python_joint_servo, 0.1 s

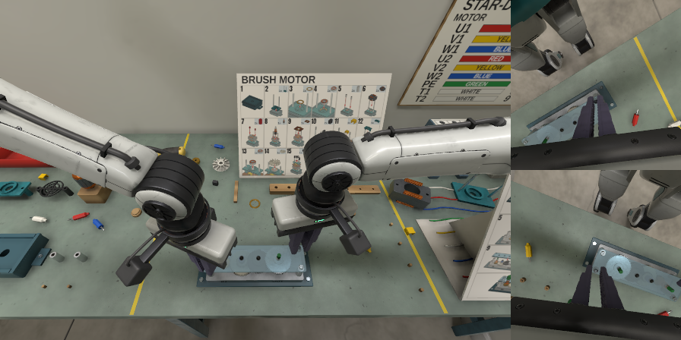R joints 88 33 -99 122 83 -82 -103, 343 -95 73, 0 0 -100, -22 98 0, 17. L joints 111 25 -123 129 91 -60 -104, 301 97 73, -1 1 -100, 39 92 0, 8. Torso joints 384. Base. Head 0 48. Camera 149 0 531, 67 0 -74, 0 -100 0
right.servo_j([1.530, 0.572, -1.728, 2.126, 1.444, -1.434, -1.795])
right.gripper.move(0.017)
left.servo_j([1.938, 0.430, -2.145, 2.257, 1.594, -1.050, -1.816])
left.gripper.move(0.008)
torso.move(0.384)
base.move(0.000, 0.000, 0.000)
head.move(0.000, 0.839)

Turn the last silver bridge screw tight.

right.servo_j([1.542, 0.570, -1.741, 2.125, 1.451, -1.424, -2.283])
left.servo_j([1.931, 0.436, -2.139, 2.257, 1.588, -1.053, -2.315])
left.gripper.move(0.000)
